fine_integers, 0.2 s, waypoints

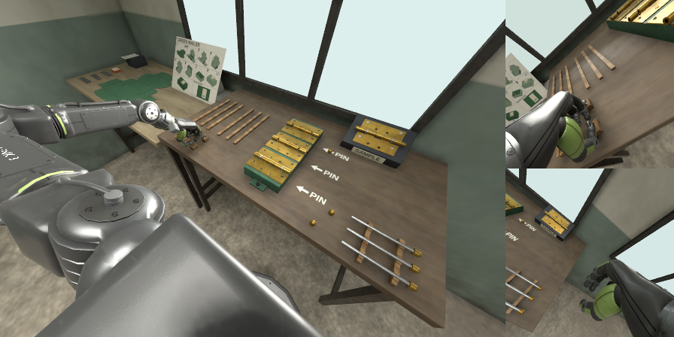R 395 -314 1119, 0 0 -100, 100 0 0, 22, tips 15 28 124, 23 65 125, 6 65 125, -10 40 66, -21 39 59. L 357 567 849, 1 0 -100, -100 0 -1, 5, tips 18 -32 107, 18 -60 108, 7 -43 65, -10 -41 58, -21 -41 53. Base. Head 37 50. Camera 82 48 1320, 51 39 -77, 60 -80 0
39500,-31356,111864,-22212,-22203,23,2211,1507,2796,12442,2345,6523,12492,646,6493,12546,-974,4049,6608,-2121,3927,5946,35678,56706,84873,-22172,22136,-157,476,1778,-3207,10675,1798,-6016,10823,662,-4350,6529,-959,-4098,5781,-2143,-4065,5278,0,0,0,6476,8712

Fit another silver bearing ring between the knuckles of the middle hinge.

39487,-31378,111867,-22212,-22201,15,2204,1515,2815,12440,2345,6559,12472,644,6495,12551,-977,4057,6588,-2070,3947,5920,36140,55769,88643,-22170,22152,-14,0,1851,-4228,10080,2007,-4937,10268,661,-4399,6361,-1058,-4189,5603,-2134,-4133,5131,5,23,0,6467,8711
